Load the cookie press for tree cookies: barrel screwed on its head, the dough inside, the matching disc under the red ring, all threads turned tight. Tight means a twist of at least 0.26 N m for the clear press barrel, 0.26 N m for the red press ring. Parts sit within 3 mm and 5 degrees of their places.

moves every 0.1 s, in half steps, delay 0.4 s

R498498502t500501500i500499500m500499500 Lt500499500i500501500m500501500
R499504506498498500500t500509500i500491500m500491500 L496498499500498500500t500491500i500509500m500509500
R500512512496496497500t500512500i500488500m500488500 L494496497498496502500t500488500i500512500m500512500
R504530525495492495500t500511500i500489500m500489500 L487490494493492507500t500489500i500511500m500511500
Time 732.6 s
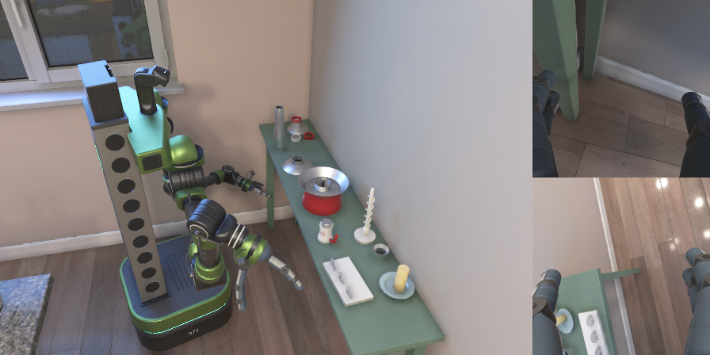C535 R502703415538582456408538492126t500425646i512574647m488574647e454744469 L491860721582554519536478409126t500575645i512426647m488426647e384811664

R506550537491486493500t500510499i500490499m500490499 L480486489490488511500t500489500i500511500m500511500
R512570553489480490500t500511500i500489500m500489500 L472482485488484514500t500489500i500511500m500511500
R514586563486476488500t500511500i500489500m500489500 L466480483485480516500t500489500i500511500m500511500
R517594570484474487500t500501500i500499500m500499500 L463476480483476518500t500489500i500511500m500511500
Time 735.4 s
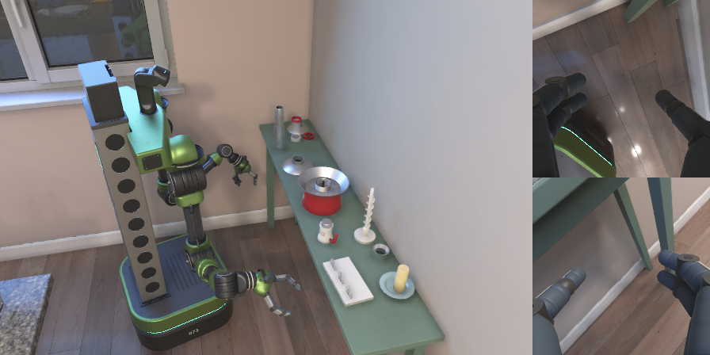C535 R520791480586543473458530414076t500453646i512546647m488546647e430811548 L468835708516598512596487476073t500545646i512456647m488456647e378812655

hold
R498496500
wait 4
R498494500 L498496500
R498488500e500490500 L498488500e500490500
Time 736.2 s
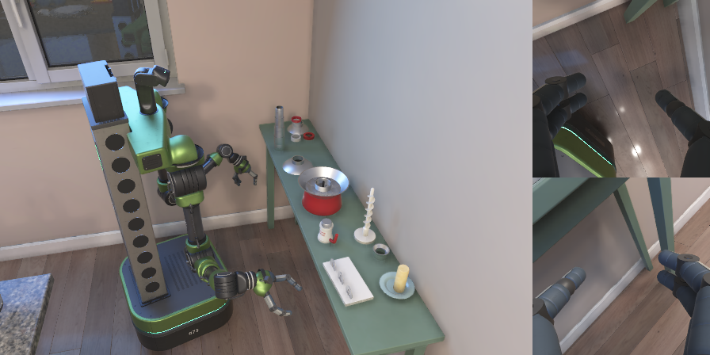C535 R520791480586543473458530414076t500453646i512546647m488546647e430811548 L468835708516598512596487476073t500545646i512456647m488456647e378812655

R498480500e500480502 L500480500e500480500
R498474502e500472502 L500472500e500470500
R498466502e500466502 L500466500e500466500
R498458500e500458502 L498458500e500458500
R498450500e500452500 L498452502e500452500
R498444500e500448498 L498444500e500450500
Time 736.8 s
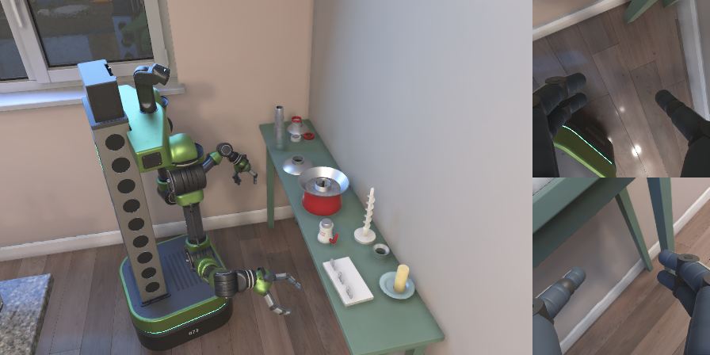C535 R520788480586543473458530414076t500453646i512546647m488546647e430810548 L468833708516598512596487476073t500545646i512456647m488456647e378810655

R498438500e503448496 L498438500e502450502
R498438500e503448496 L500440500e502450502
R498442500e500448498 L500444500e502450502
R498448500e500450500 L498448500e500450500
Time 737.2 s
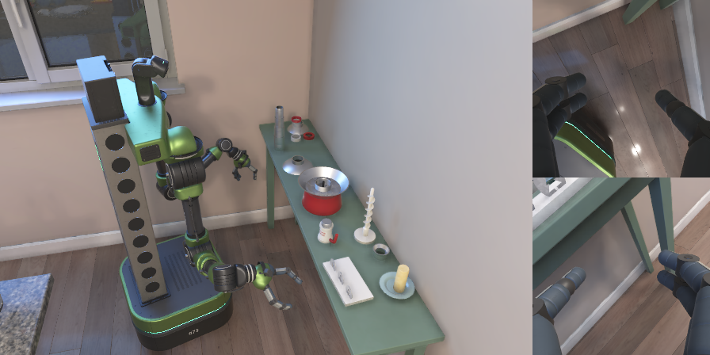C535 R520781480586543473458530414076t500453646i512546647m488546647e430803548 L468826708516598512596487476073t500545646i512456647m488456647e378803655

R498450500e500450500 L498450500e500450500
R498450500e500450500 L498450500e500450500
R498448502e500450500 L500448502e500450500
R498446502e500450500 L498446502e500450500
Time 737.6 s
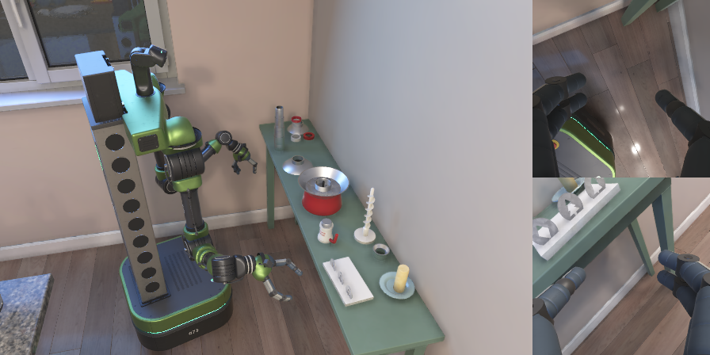C535 R520771480586543473458530414076t500453646i512546647m488546647e430794547 L468816708516598512596487476073t500545646i512456647m488456647e378794656

R498448500e500450500 L498448500e500450500
R498452500e500450502 L498452500e498450500
R498450500e500450500 L500450500e500450500
R498450500e500450500 L500450500e500450500
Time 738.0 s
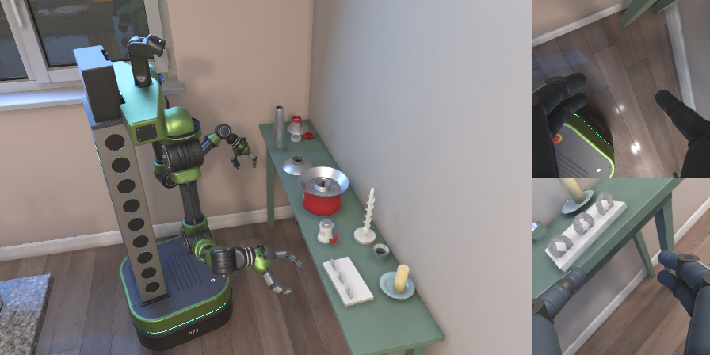C535 R520762480586543473458530414076t500453646i512546647m488546647e430785547 L468807708516598512596487476073t500545646i512456647m488456647e378785656

R498448500e500450500 L498450500e500450500
R498446500e500450500 L498448500e500450500
R498448500e500450500 L498448500e500450500
R498448500e500450500 L498448500e500450500
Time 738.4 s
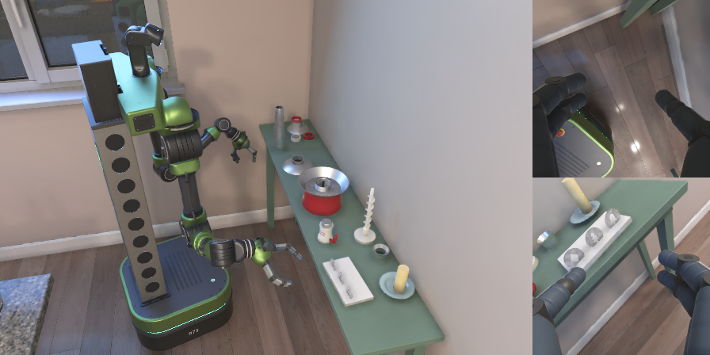C535 R520753480586543473458530414076t500453646i512546647m488546647e430776547 L468798708516598512596487476073t500545646i512456647m488456647e378776656

R498450502e500450502 L498450500e500450500
R498450502e500450502 L498452500e500450500
R498452502e500450502 L498452500e500450500
R498448500e500450500 L498448500e500450500
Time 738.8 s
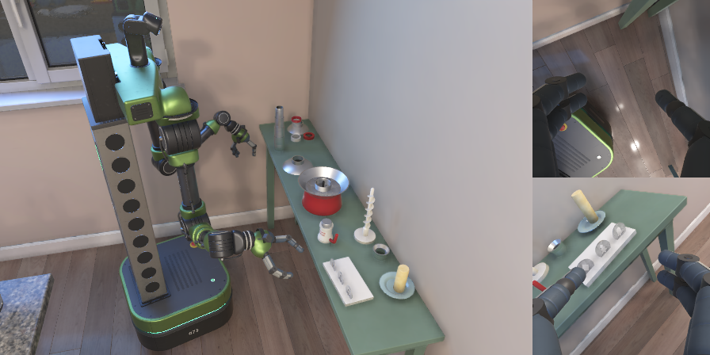C535 R520743479586543473458530414076t500453646i512546647m488546647e430767547 L468788708516598512596487476073t500545646i512456647m488456647e378767656

R498448500e500450500 L498448500e500450500
R498448500e500450500 L498450502e500450500
R498448500e500450500 L498448502e500450500
R498450500e500450500 L498450500e500450500
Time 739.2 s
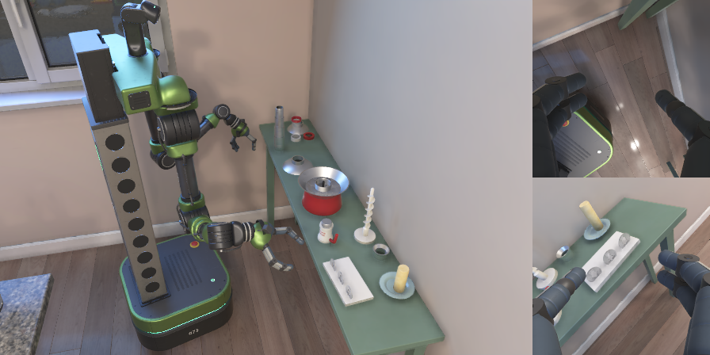C535 R520735480586543473458530414076t500453646i512546647m488546647e430758547 L468779708516598512596487476073t500545646i512456647m488456647e378758656

R498448500e500450500 L500448500e500450500
R498448500e500450500 L500448500e500450500
R498446500e500450500 L498448500e500450500
R498448500e500450500 L498448500e500450500
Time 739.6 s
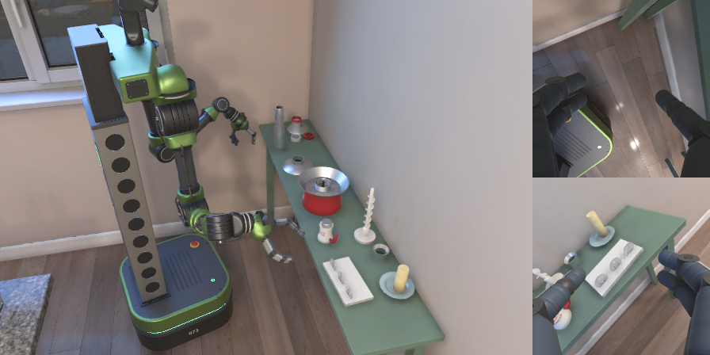C535 R520725480586543473458530414076t500453646i512546647m488546647e430749547 L467770708516598512596487476073t500545646i512456647m488456647e378749656

R498448500e500450500 L498450500e500450500
R498450502e500450502 L498450500e500450500
R498450502e500450502 L498450500e500450500
R498450502e500450502 L498450500e500450500
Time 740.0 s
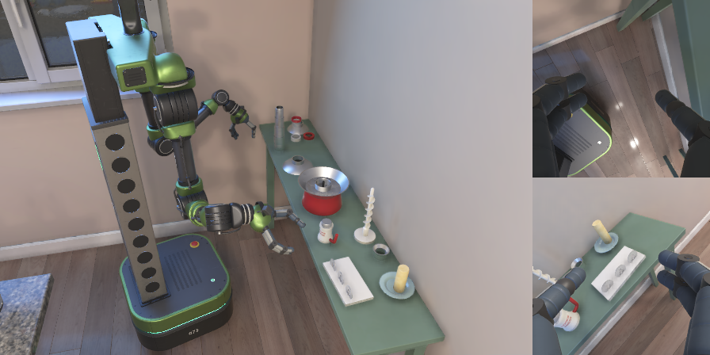C535 R520716480586543473458530414076t500453646i512546647m488546647e430740547 L468761708516598512596487476073t500545646i512456647m488456647e378740656

R498448500e500450500 L498450502e500450500
R498450500e500450500 L498450502e500450500
R498448500e500450500 L498448502e500450500
R496450499e500450500 L498450500e500450500
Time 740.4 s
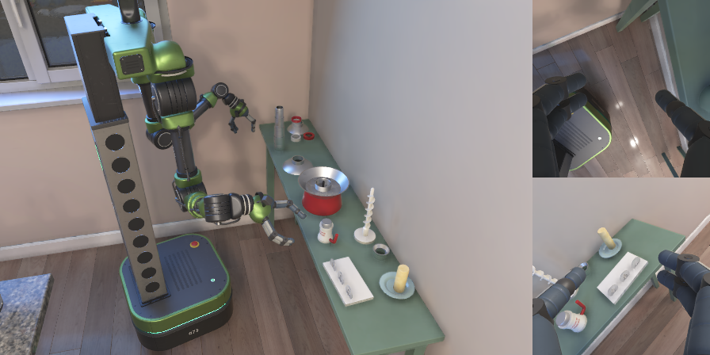C535 R520708480586543473458530414076t500453646i512546647m488546647e430731547 L468752708516598512596487476073t500545646i512456647m488456647e378731656

R496452499e500450502 L498454500e498450498
R498460500e497450506 L498460500e496450497
R498468500e497458506 L498468500e496458497
R498476500e497470504 L498476500e498470498
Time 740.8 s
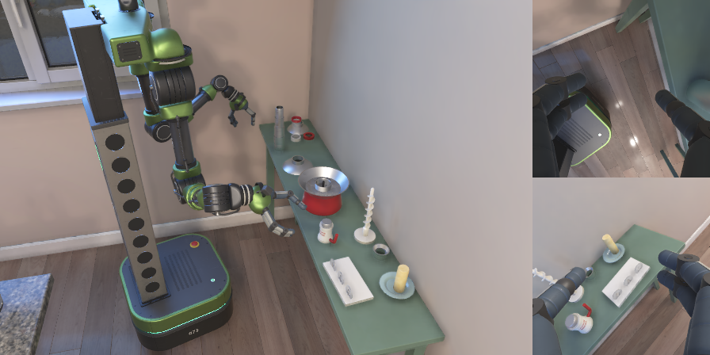C535 R520699480586543473458530414076t500453646i512546647m488546647e430722547 L468743709516598512596487476073t500545646i512456647m488456647e378722656

R498484500e500484500 L498486500
R498490500
hold
hold
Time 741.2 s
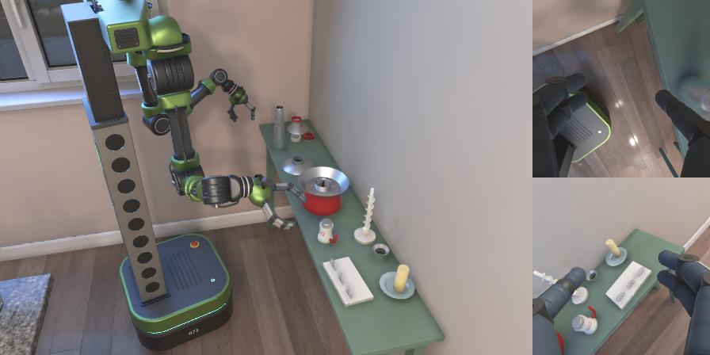C535 R520692480586543473458530414076t500453646i512546647m488546647e430713548 L468737708516598512596487476073t500545646i512456647m488456647e378714655

R496494501 L498494500
R496482501e500486500 L498482500e500486500
R498466500e500470500 L498466500e500470500
R498452500e500454498 L498452502e500454500
R498448500e500450500 L496450499e500450500
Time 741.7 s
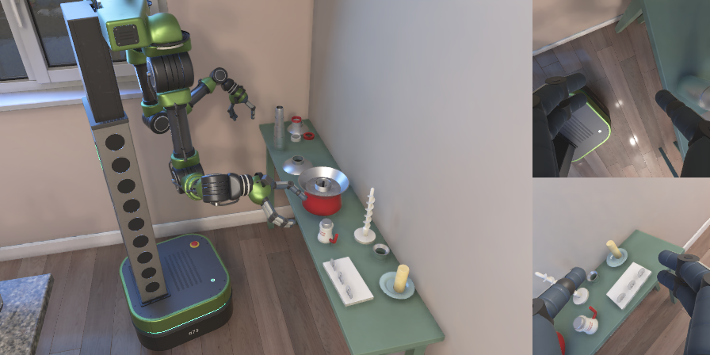C535 R520691480586543473458530414076t500453646i512546647m488546647e430711548 L468736708516598512596487476073t500545646i512456647m488456647e378712655

R496456499e500454502 L496456499e498454500
R496472499e500470502 L498472500e498470500
hold
R498496502
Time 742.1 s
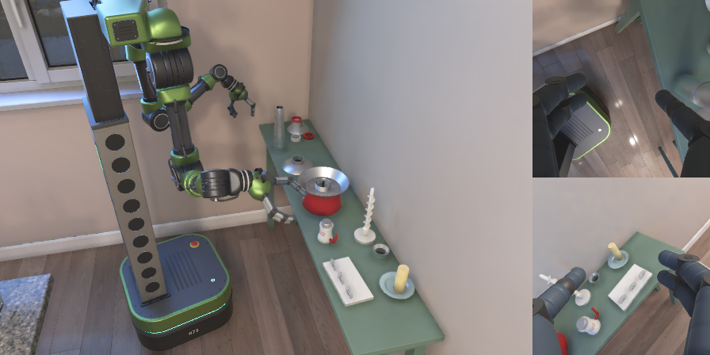C535 R520687480586543473458530414076t500453646i512546647m488546647e430707548 L468732708516598512596487476073t500545646i512456647m488456647e378708656

hold
hold
hold
R499506506498498500500
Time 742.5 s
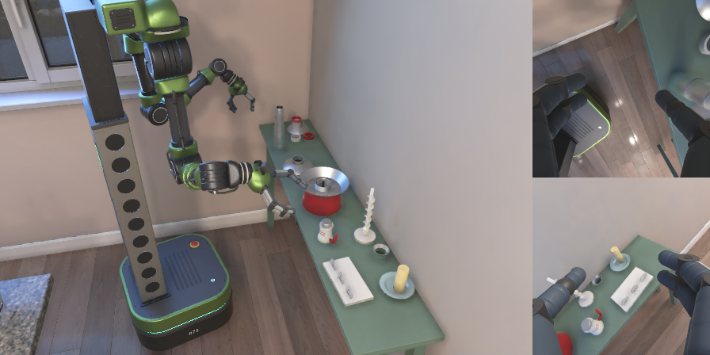C535 R520681479586543473458530414076t500453646i512546647m488546647e430701548 L468725708516598512596487476073t500545646i512456647m488456647e378701655

R502518514496496499500
R507542530494490499500
R512560542492486501500
R515582557492482501500
R518592566490480500500
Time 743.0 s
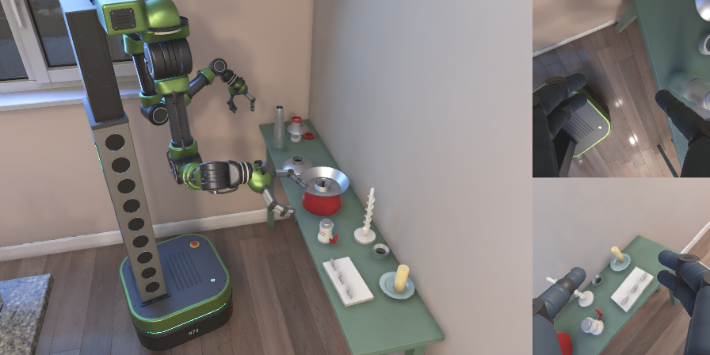C535 R520681480586543473458530414076t500453646i512546647m488546647e430701548 L468725708516598512596487476073t500545646i512456647m488456647e378701655

R519600570488478500500
R519602572488478500500
R519602572488478498500
R519602572488478498500
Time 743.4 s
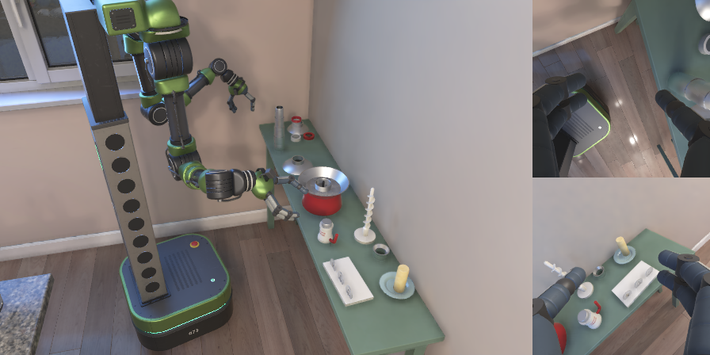C535 R523693488588542479466525409076t500453646i512546647m488546647e427701554 L468725708516598512596487476073t500545646i512456647m488456647e378701655

R519604570488480498500
R519602570486480498500
R519604570486480498500
R519602570486478498500
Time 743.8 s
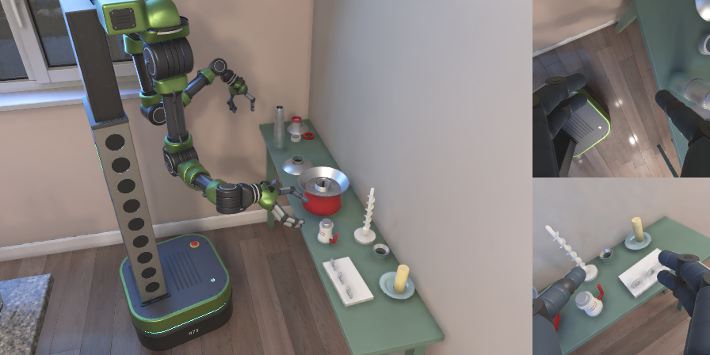C535 R526711501591540487479518404076t500453646i512546647m488546647e423701561 L468725708516598512596487476073t500545646i512456647m488456647e378701655

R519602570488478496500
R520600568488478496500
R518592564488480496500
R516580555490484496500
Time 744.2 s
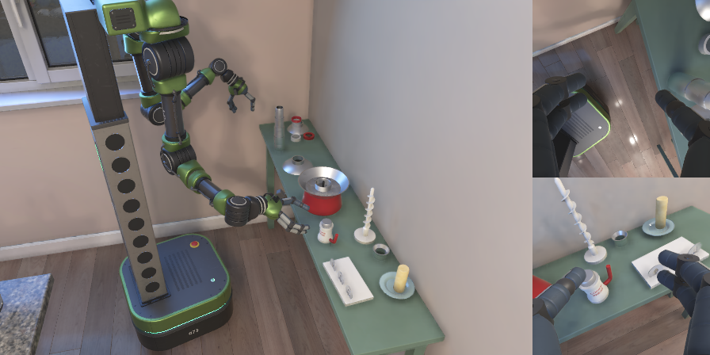C535 R530730514593537495491510401076t500453646i512546647m488546647e420701563 L468725708516598512596487476073t500545646i512456647m488456647e378701655

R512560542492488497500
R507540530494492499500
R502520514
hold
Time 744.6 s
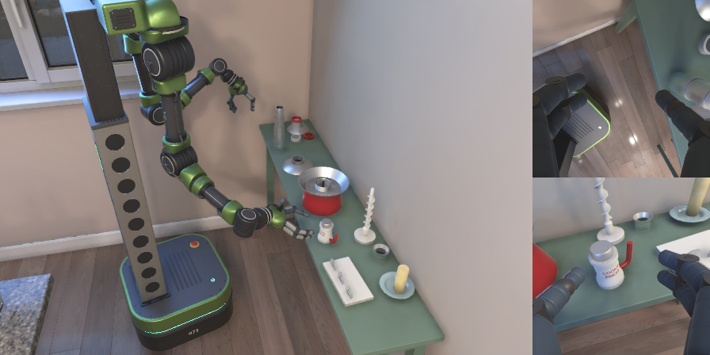C535 R534748527594535505504503400076t500453646i512546647m488546647e421701560 L468725708516598512596487476073t500545646i512456647m488456647e378701655

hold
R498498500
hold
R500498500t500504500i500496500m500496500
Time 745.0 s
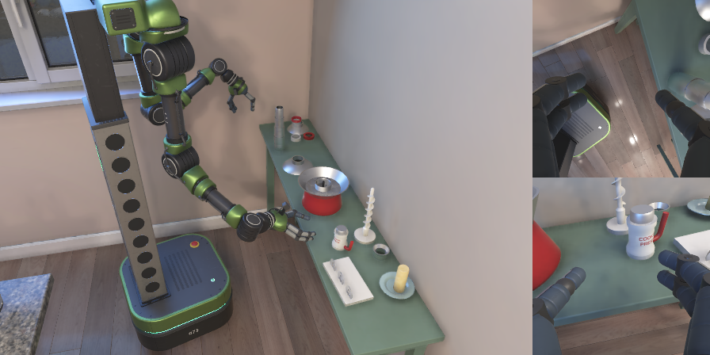C535 R535755532594534508509499400076t500453646i512546647m488546647e422701558 L468725708516598512596487476073t500545646i512456647m488456647e378701655

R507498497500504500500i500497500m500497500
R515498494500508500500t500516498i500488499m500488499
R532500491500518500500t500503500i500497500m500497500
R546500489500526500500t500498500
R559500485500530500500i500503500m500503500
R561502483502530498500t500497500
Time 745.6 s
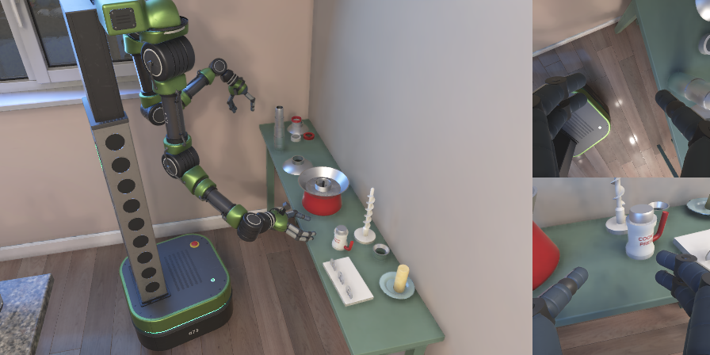C535 R536755531594534507507499400070t500456646i512543647m488543647e422701558 L468725708516598512596487476073t500545646i512456647m488456647e378701655

R559504485502524498500
R551508488500516500500
R544510489500508500500
R538512492
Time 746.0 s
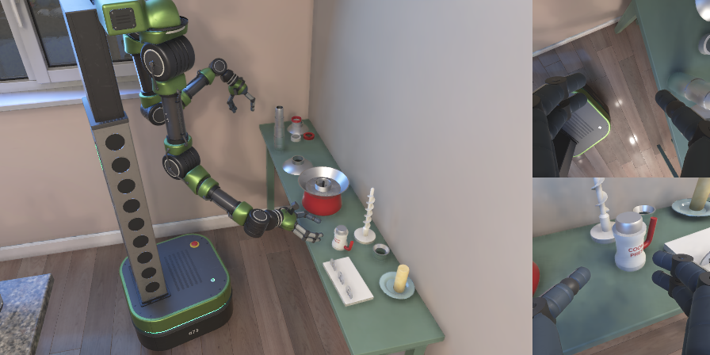C535 R545755529594535493492499400066t500458645i512541647m488541647e423701557 L468725708516598512596487476073t500545646i512456647m488456647e378701655

R536512492
R535512493
R532510493
R527508494
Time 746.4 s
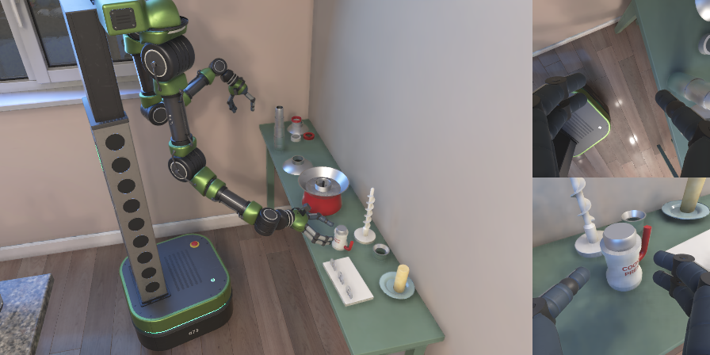C535 R554757527593534484483500401067t500458645i512541646m488541646e429701554 L468725708516598512596487476073t500545646i512456647m488456647e378701655

R521506495
R512504498
R506502499
hold
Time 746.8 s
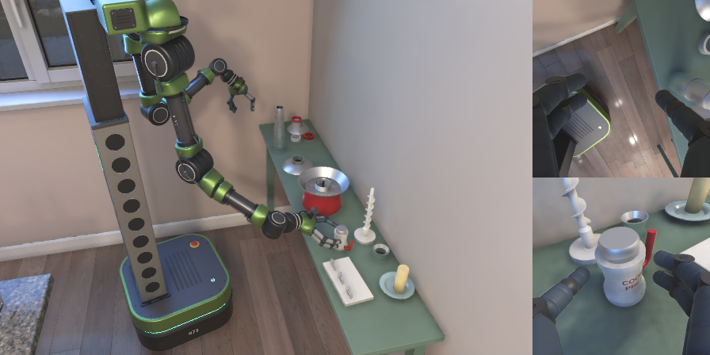C535 R561759526593534484483500401067t500458645i512541646m488541646e436701551 L468725708516598512596487476073t500545646i512456647m488456647e378701655

hold
hold
R496496501t500505500i500495500m500495500
R494496501
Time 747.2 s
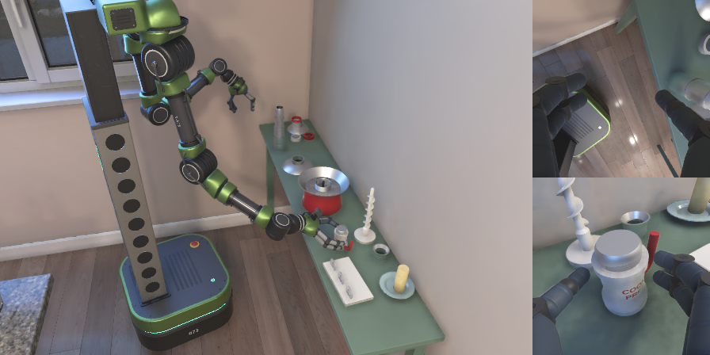C535 R563760525593534484483500401067t500458645i512541646m488541646e440700549 L468725708516598512596487476073t500545646i512456647m488456647e378701655

R494494501t500505500i500495500m500495500
R494494501498500500500t500505500i500495500m500495500
Rt500505500i500495500m500495500
R496498499t500505500i500495500m500495500
Rt500505500i500495500m500495500
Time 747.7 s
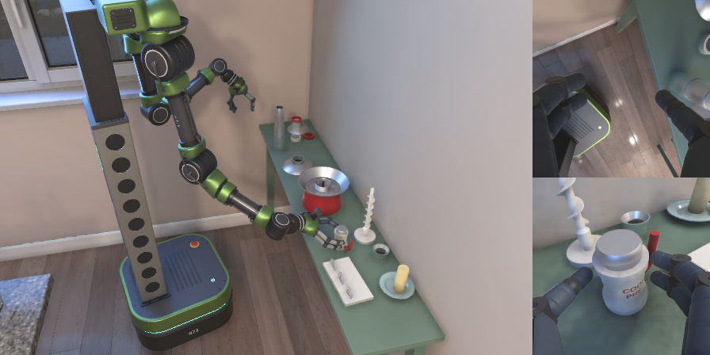C535 R563760525593534484483500401059t500462645i512538646m488538646e439700549 L468725708516598512596487476073t500545646i512456647m488456647e378701655

Rt500505500i500495500m500495500
Rt500505500i500495500m500495500
Rt500501500i500501500m500495500
Rt500507498i500495499m500496499
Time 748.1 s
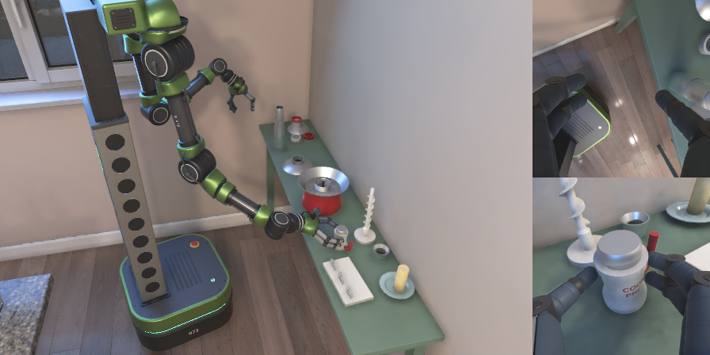C535 R562760525593534484483499401048t500467646i512532646m488532646e438700550 L468725708516598512596487476073t500545646i512456647m488456647e378701655

Rt500520493i500485496m500486496
R498492500t500531487i500475492m500477492 L508500501500498500500
R498486500t500533486i500473491m500474491 L522502501498498502500
R497472504500498500500i500472491m500473491 L548504504497496504500
R494458509498496500500 L570506505495494505500
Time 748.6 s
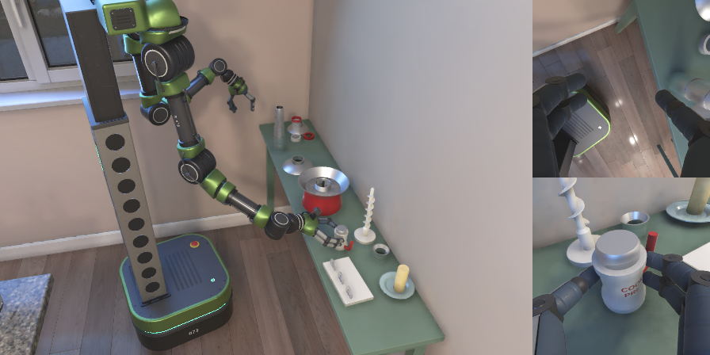C535 R562760525593534484483499401043t500469646i512531647m488529647e438700550 L468725708516598512596487476073t500545646i512456647m488456647e378701655

R486440522494490501500 L594506505493492505500
R478426535489482502500 L608506507493490505500
R470414550486474502500 L614508506493490507500
R462408563483468503500 L616508506493490507500
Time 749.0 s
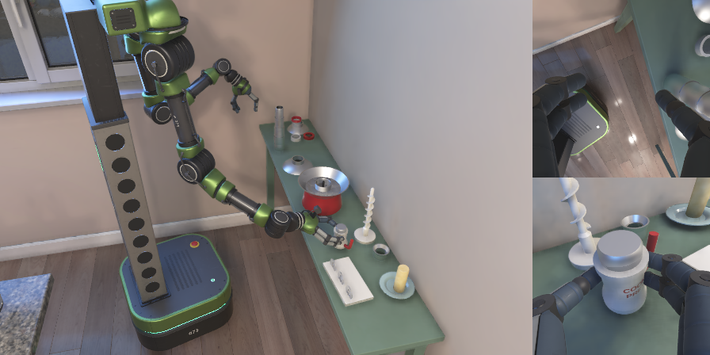C535 R562757525593534484483499401040t500473644i512530646m488529646e437701550 L473726709515598511597488478073t500545646i512456647m488456647e381701658

R456408572481464503500 L618508507493490507500
R454412576480462501500 L618508507493490507500
R453420578478460499500 L618508507493490507500
R453426578478458499500 L616508506493490507500
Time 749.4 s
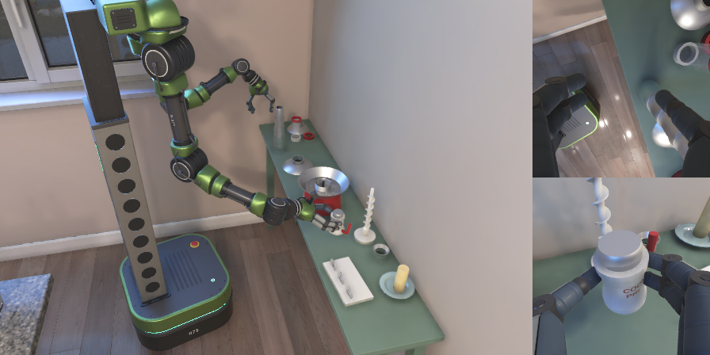C535 R558744532593535493495493400040t500473644i512530646m488529646e431701553 L493728710509599508598492484073t500545646i512456647m488456647e396698666

R455434578478458497500 L606506507495490505500
R455442578479458495500 L592504505495492503500
R453452580479458493500 L568504505497494504500
R453460580481458493500 L546502503
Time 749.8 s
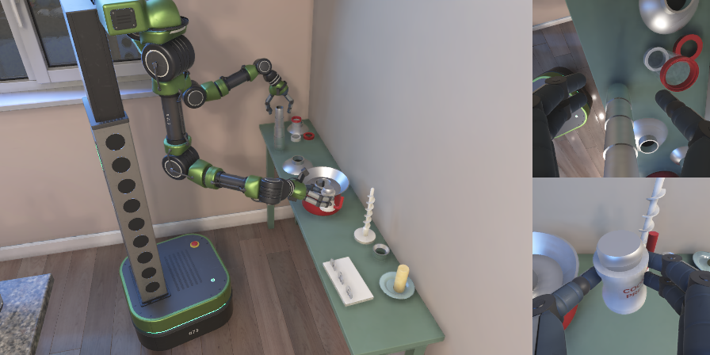C535 R550729546593536510518480404040t500473644i512530646m488529646e423701557 L514730712504600503599497491073t500545646i512456647m488456647e415690673

R453470580481460491500 L522500501500498500500
R455478580482460489500
R455486578482460487500
R455494578482458487500
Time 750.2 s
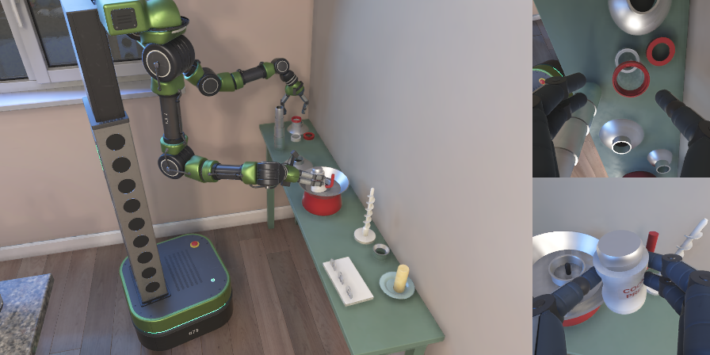C535 R542720560589536528540467415040t500473644i512530646m488529646e419701558 L530731713500600500600500495073t500545646i512456647m488456647e432678678

R453504578482458485500
R455512580484460483500
R455522578484460483500
R455530578485460481500
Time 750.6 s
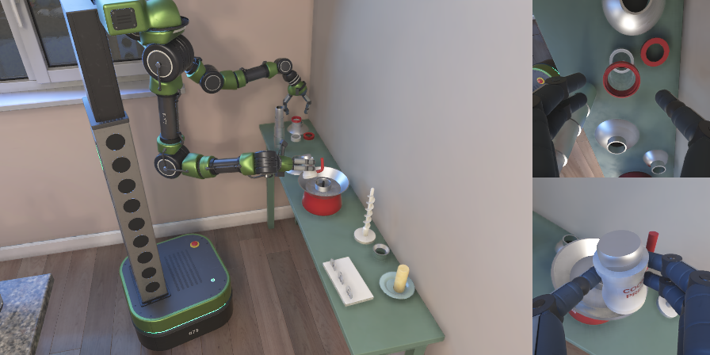C535 R534716575582535545557454431040t500473644i512530646m488528646e415701558 L532731713500600500600500496073t500545646i512456647m488456647e435675679

R455538578485460479500
R455546578487462480500
R455554578489462478500
R455564578490462476500
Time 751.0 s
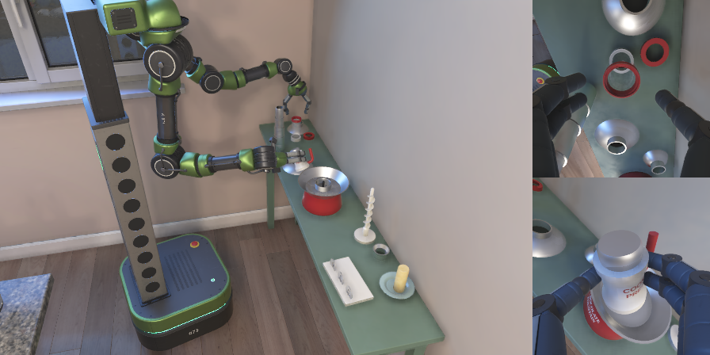C535 R526719589572532561566442452040t500473644i512530646m488528646e412700557 L532731713500600500600500496073t500545646i512456647m488456647e435675679

R453572578490462476500
R456578576492464476500
R459576568494468477500
R464570559495472479500
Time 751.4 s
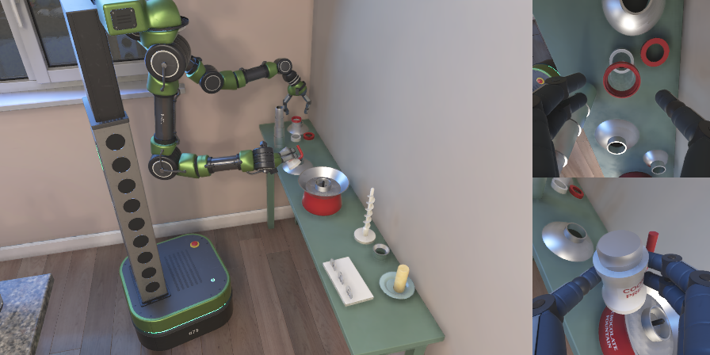C535 R519727602562529573567432471040t500473644i512530646m488528646e409700555 L532731713500600500600500496073t500545646i512456647m488456647e435675679

R473554544494480485500
R481536529498486489500 L498498500
R490518515
Rt500531488m500473490
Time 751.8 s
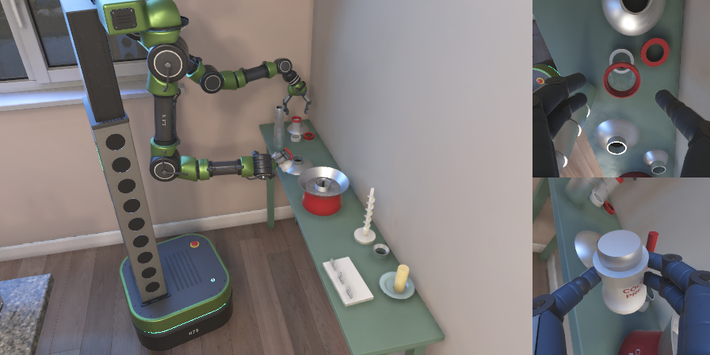C535 R510742617547524585559420490040t500472644i512529646m488528646e410700553 L532731713500600500600500496073t500545646i512456647m488456647e435675679

hold
R498498500498500500500
hold
hold
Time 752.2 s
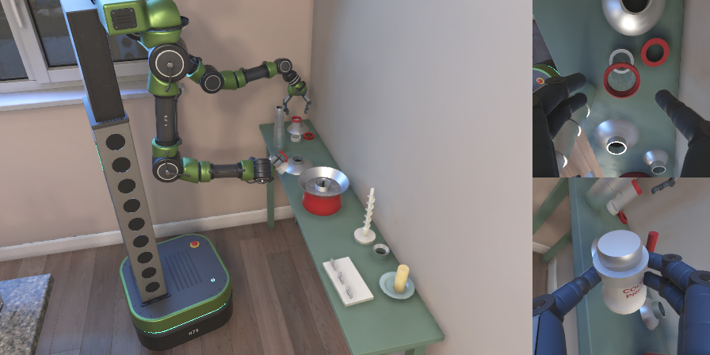C535 R507749623541523588554416496040t500472644i512529646m488528646e412700552 L532731713500600500600500496073t500545646i512456647m488456647e435675679

hold
hold
hold
L496496499
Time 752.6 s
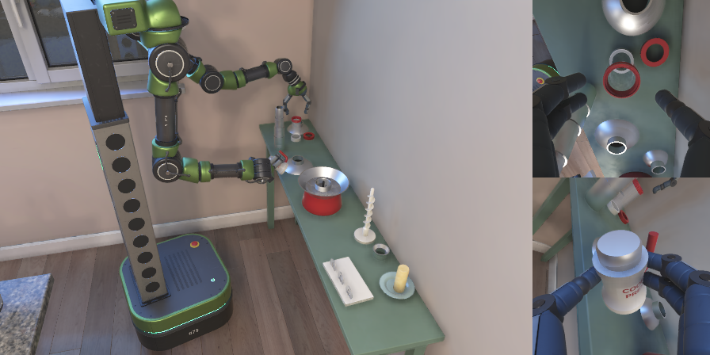C535 R507749623541523588554416497040t500472644i512529646m488528646e412700552 L532731713500600500600500496073t500545646i512456647m488456647e435675679

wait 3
L498504498t500496500i500504500m500504500
L498510498t500495500
L500522498t500497500i500503500m500503500
L500530498t500493500i500505500m500505500
L500536498t500499500i500501500m500501500
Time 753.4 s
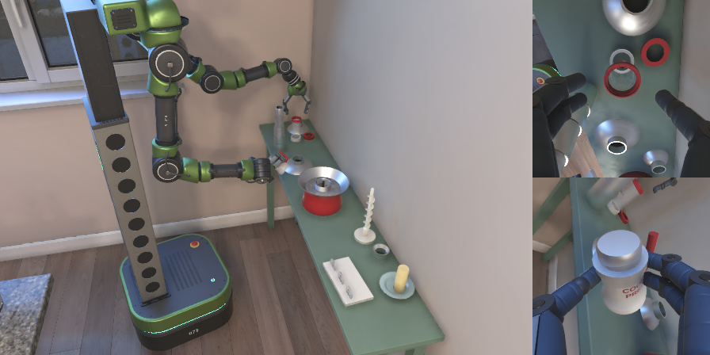C535 R506749623541523588554416497040t500472644i512529646m488528646e412700552 L532731713500600500600500496073t500545646i512456647m488456647e435676679

L500536498t500501500
L498534500
L498532500
L498524500
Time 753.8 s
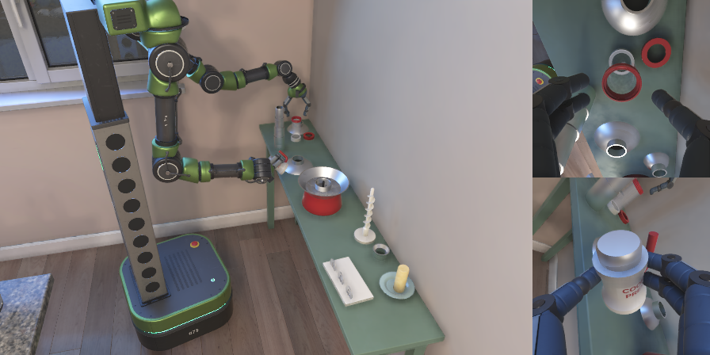C535 R506749623541523588554416497040t500472644i512529646m488528646e412700552 L532734713500600500600500496064t500541646i512460647m488460647e435675679

L498516500
L498508500498500500500
hold
hold
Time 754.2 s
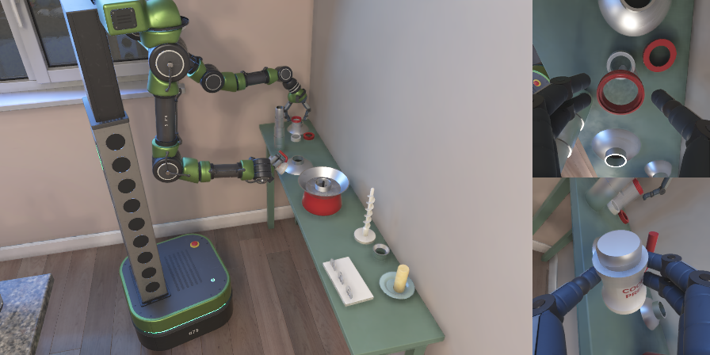C535 R507749623541523588554416497040t500472644i512529646m488528646e412700552 L532741713500600500600500496064t500541646i512460647m488460647e436675679

hold
L498498500502500500500t500496500i500504500m500504500
L498496500t500495500i500505500m500505500
Lt500495500i500505500m500505500
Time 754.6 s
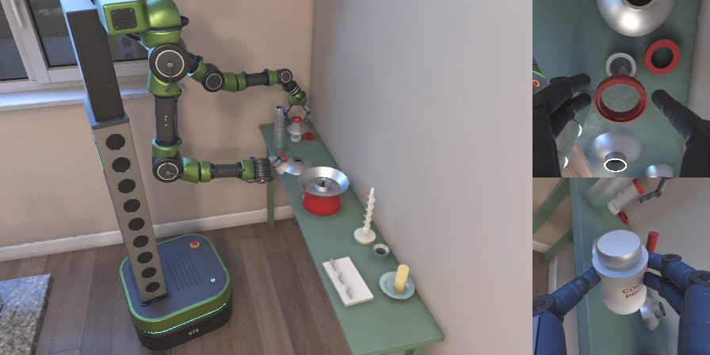C535 R507749623541523588554416497040t500472644i512529646m488528646e412700552 L532743713500600499600500496064t500541646i512460647m488460647e436674680

Lt500495500i500505500m500505500
Lt500495500i500505500m500505500
Lt500495500i500505500m500505500
Lt500495500i500505500m500505500
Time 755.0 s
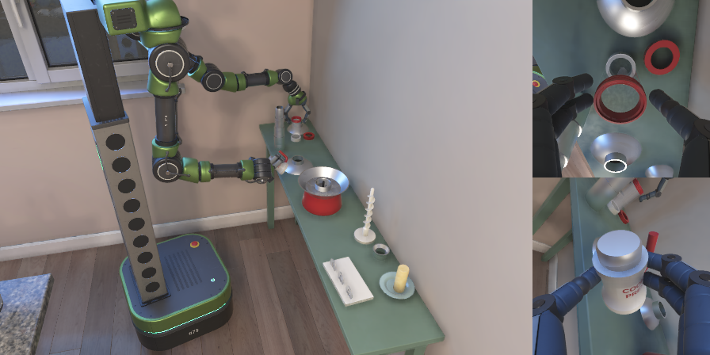C535 R507749623541523588554416497040t500472644i512529646m488528646e412700552 L532743713500600500600500496057t500538646i512464647m488464647e436674680

Lt500495500i500505500m500505500
Lt500495500i500505500m500501500
Lt500496499i500503499m500503499
L498494498t500488497i500509498m500510498
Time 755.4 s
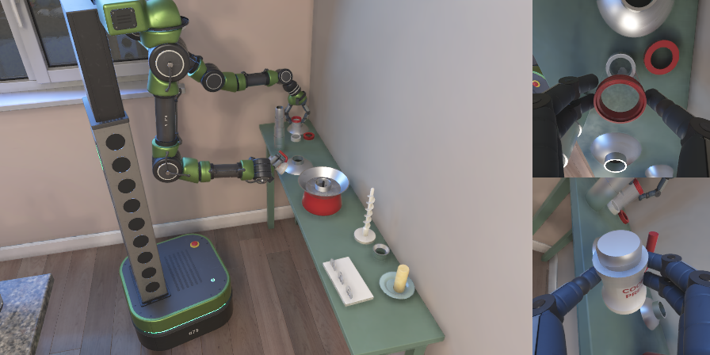C535 R507749623541523588554416497040t500472644i512529646m488528646e412700552 L532743713500600500600500496046t500532646i512469647m488469647e436674680

L498486498t500480493i500515496m500516496
L498470498501502496500t500478492i500517495m500518495
L498454498501504494500t500478493i500518495m500519495
L499430494504506488500t500479493
L500410490505510483500
L497392479506516475500
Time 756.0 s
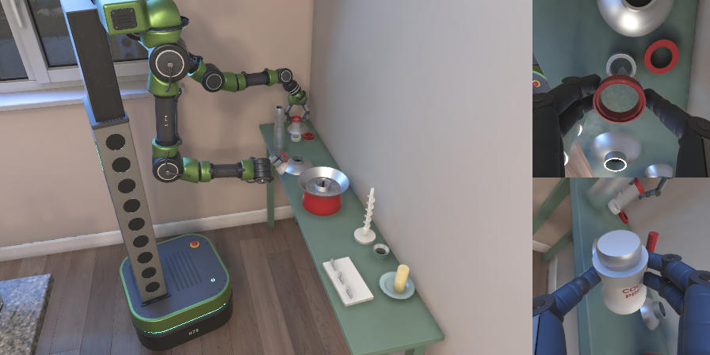C535 R507749623541523588554416497040t500472644i512529646m488528646e412700552 L533743713500600500600500496041t500529645i512471647m488471647e436674680

L491384468505522470500
L483388453503526466500
L475398441501528466500
L467414428499530465500
